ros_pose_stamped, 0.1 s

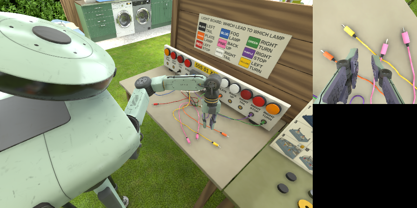R 664 -84 921, -7 -22 -97, -77 63 -9, 24. Base. Camera 136 -345 1559, 43 60 -68, 81 -59 -1
pose: {position: {x: 0.6640, y: -0.0842, z: 0.9213}, orientation: {x: 0.420, y: -0.900, z: 0.084, w: 0.078}}
gripper: {position: 0.0238}
base: {forward: 0.0000, left: 0.0000, turn_left: 0.000}

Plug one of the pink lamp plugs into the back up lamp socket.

pose: {position: {x: 0.6323, y: -0.0646, z: 0.9079}, orientation: {x: 0.325, y: -0.939, z: 0.072, w: 0.080}}
